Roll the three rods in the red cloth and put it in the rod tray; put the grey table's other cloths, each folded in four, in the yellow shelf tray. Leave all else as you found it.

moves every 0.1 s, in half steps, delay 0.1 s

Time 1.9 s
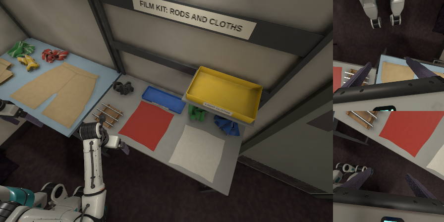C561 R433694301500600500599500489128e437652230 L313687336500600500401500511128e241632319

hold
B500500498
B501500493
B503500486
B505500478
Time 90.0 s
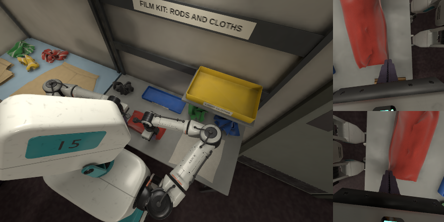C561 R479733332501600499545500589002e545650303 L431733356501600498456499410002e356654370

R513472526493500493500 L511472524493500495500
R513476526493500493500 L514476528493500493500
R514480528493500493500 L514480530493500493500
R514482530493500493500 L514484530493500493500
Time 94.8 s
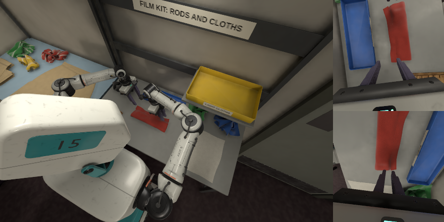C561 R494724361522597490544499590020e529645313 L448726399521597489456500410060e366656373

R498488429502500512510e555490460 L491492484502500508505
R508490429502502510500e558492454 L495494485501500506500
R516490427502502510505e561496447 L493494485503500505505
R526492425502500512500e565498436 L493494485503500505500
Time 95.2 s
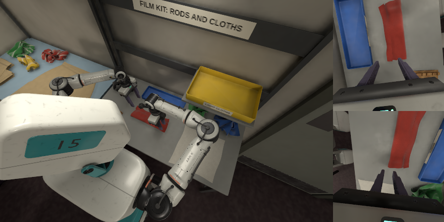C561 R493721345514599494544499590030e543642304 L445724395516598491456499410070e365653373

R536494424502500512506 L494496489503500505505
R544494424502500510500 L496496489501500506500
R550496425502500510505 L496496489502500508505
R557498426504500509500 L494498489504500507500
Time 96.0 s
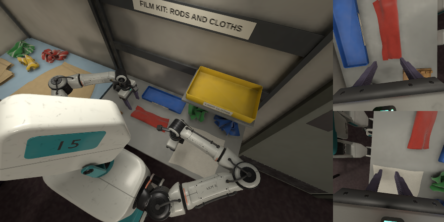C561 R512719314499600501544499590046e568645264 L443723390508600496456500410085e366651373

hold
hold
hold
L528502476500500502500
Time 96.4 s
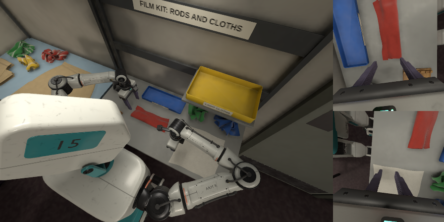C561 R512719314500600500544500590046e568645265 L443723390508600495456499410085e366651373

L553504451503500505497
L562506445503502505500
L557510450503502504500
L550512455503500504500
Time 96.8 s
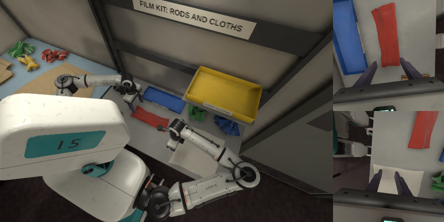C561 R512719314500600500544500590046e568645265 L452724382504600497455499411082e375650374

L545514458503500505500e553492502
Re500494498 L540516466503500505500
R500500498 L535518471503500504500
L530522476
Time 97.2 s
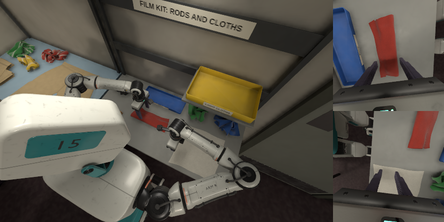C561 R512719314500600500544500590046e568645265 L462727373500600500455500411082e388649375

R500500500 L526528478
L521534484
L514536487
L507532495
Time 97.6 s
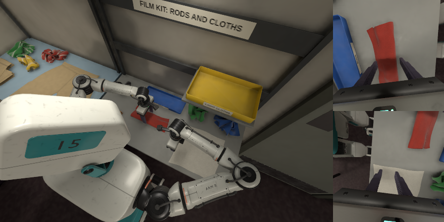C561 R512719314500600500544500590046e568644265 L468733368500600500455500411082e395652375

L502530498
L500526500
L500524500
L500522500
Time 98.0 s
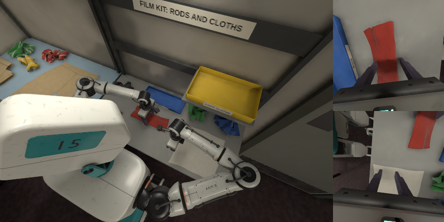C561 R512719314500600500544500590046e568644265 L469739368500600500455500411082e396656375

L500520502
L500512502
L500504500
hold
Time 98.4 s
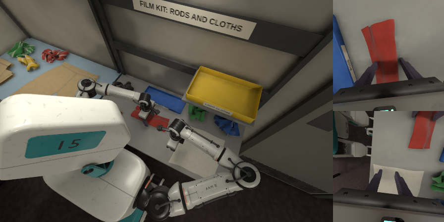C561 R512719314500600500544500590046e568644265 L469743368500600500455500411082e396658375

hold
L500500500500500500482
hold
hold
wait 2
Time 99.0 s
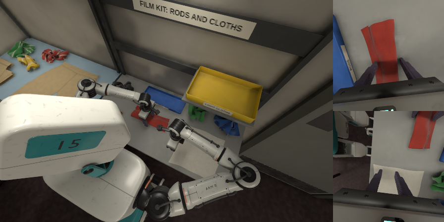C561 R512719314500600500544500590046e568644265 L469743368500600500455500411081e396658375

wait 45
L500500500500500500490
L500500500500500500490
L500500500500500500490
hold
L500500500500500500490
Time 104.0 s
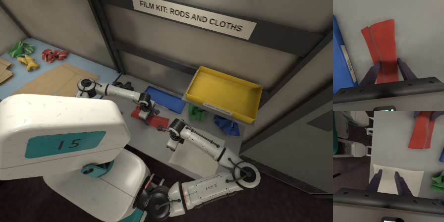C561 R512719314500600500544500590046e568644265 L469743368500600500455500411062e396658375

L500500500500500500490
L500500500500500500490
L500500500500500500490
L500500500500500500490
